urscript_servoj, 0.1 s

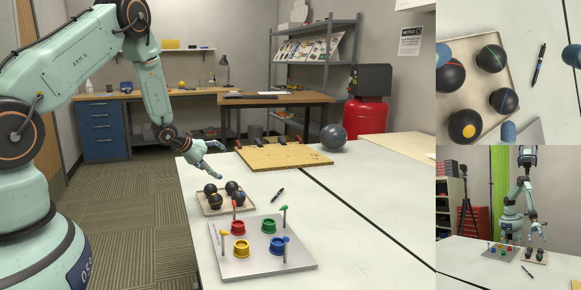R joints -49 47 111 38 -36 42, 455 430 147, 70 32 -64, 64 -67 37, 110, tips 0 -65 147, 54 31 147, -54 31 147. Torso joints 307. Base. Camera 261 -543 522, 20 94 -29, 98 -22 -2
servoj([-0.8592, 0.8174, 1.9434, 0.6625, -0.6343, 0.7404])
rq_move(58)
set_thumb([0.000, -0.065, 0.147])
set_index([0.054, 0.031, 0.147])
set_middle([-0.054, 0.031, 0.147])
set_torso([0.307])
set_base([0.000, 0.000, 0.0000])

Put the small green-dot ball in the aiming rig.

servoj([-0.8698, 0.8504, 1.9003, 0.7492, -0.6378, 0.6966])
rq_move(86)
set_thumb([0.000, -0.058, 0.147])
set_index([0.045, 0.026, 0.147])
set_middle([-0.044, 0.026, 0.147])
